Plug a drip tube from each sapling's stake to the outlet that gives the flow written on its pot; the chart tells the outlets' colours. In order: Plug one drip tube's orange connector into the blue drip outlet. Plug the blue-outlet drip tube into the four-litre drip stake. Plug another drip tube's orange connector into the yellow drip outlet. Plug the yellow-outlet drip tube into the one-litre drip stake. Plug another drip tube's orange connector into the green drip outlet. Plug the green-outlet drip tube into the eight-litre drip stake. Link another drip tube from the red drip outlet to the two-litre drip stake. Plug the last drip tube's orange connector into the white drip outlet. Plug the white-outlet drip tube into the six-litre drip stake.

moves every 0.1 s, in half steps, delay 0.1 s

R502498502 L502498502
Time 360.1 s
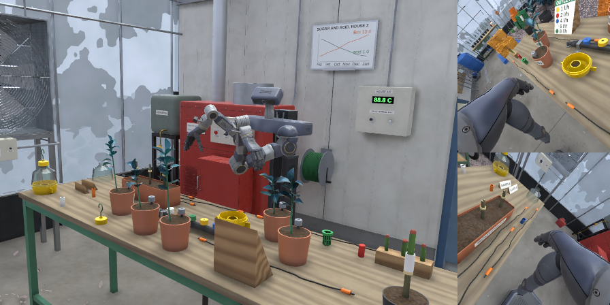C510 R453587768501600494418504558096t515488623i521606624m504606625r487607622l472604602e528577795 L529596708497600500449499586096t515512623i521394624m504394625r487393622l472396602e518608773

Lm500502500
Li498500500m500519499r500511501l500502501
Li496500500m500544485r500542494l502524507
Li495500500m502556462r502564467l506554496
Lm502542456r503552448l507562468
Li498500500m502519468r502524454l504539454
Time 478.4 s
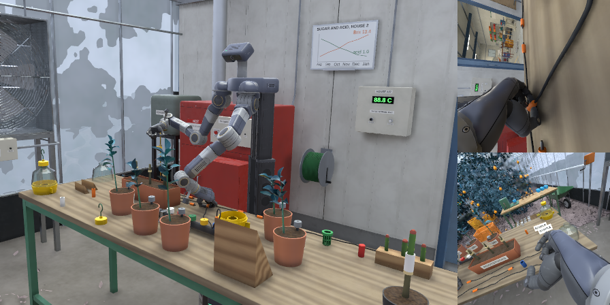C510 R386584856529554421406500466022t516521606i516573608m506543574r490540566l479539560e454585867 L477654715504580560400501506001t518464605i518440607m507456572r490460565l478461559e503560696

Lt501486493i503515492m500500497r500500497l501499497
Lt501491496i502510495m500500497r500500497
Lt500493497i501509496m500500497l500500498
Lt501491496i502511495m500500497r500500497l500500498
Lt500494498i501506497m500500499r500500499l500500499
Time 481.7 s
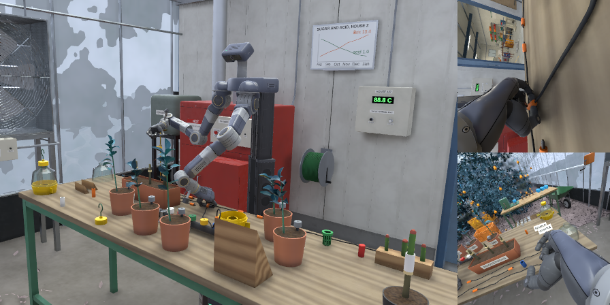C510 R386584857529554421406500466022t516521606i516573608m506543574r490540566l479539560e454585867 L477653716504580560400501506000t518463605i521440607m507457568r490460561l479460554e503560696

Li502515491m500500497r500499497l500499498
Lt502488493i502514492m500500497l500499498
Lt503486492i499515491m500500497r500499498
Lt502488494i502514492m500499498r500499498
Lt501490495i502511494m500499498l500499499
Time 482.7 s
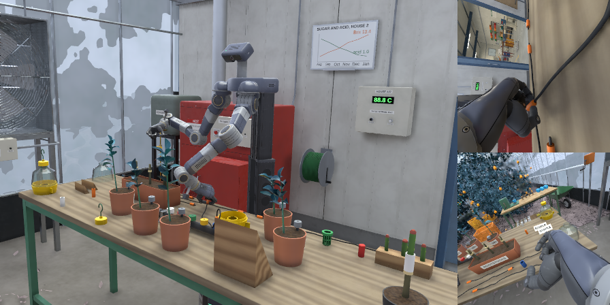C510 R386584856529554421406500466022t516521606i516573608m506543574r490540566l479539560e454585867 L477645715504581558400502504000t517463604i518440607m507455563r490457556l478458551e507553691

L493410476485482505500t502488493i503514491
L487418463482476511500t502485491i504516489l501501501
L484432458481474514500t502482490i504518488m500500501
L482444456480472516500t502483490
L485450454482472517500t501488494i503514492m500500499r500499499l500499499
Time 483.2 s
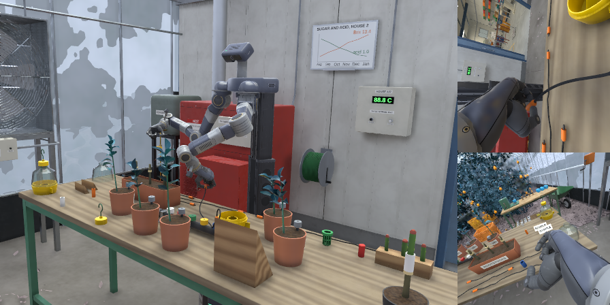C510 R386584856529554421406500466022t516521606i516573608m506543574r490540566l479539560e454585867 L473624706487589543401492485000t516463604i518441607m507454562r490457555l478458551e520538683

L484454456484472517500t501492496i502511494m500500499
L482456456484470519500r500499500
L484458456486470520500m500500501r500500501l500501501
L484460456490470520500
L484462458492470521500
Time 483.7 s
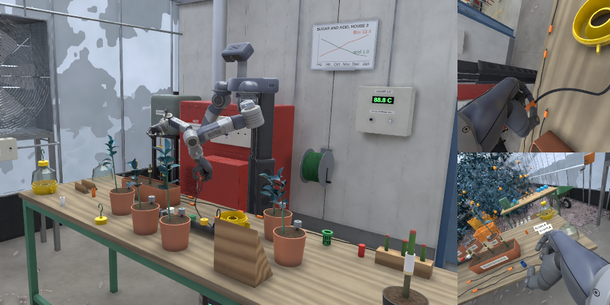C510 R386584856529554421406500466022t516521606i516573608m506543574r490540566l479539560e454585867 L466612693461590522412472461001t516463604i518441607m507454562r490456555l478458550e533531681

L484462458492470521500
L484460460492468521500
L484460460496468522500e541504508
L485458462498468522500
L485454464500468520500
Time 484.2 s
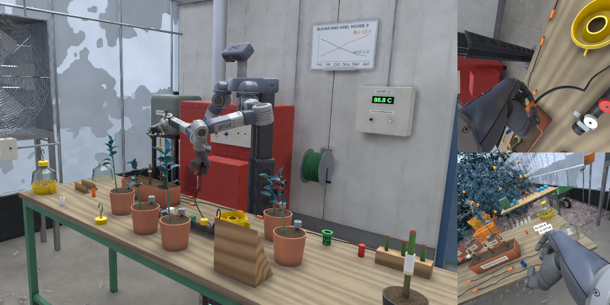C510 R386584856529554421406500466022t516521606i516573608m506543574r490540566l479539560e454585867 L460601680440580502435454439001t516463604i518441607m507454562r490456556l478458551e544530683

L486444469504468519500
L489434475507468518500
L493430486502466511500
L499432494495466503500
L501446494488466500500
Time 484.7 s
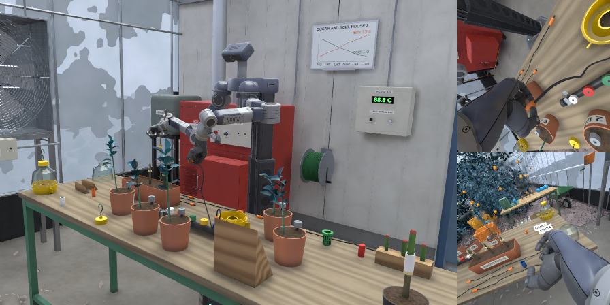C510 R386583856529554421406500466022t516521606i516573608m506543574r490540566l479539560e454585867 L456584672432572483464448422001t516463604i518441607m507454562r490456556l478458551e552524685

L500462488484466501500
L500474480481468502500
L499480475481468504500t500491496i502511493l501500500
L498486481487476505500
L501494494493490503500
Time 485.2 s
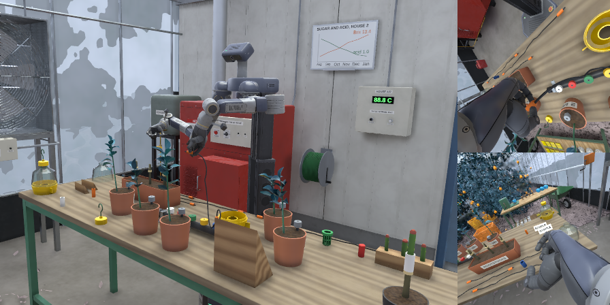C510 R386584856529554421406500466022t516521606i516573608m506543574r490540566l479539560e454585867 L456575666441565452490435424001t515463604i518441607m507454562r490456556l478458551e555516686

hold
hold
hold
hold
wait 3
L499492485497486504500
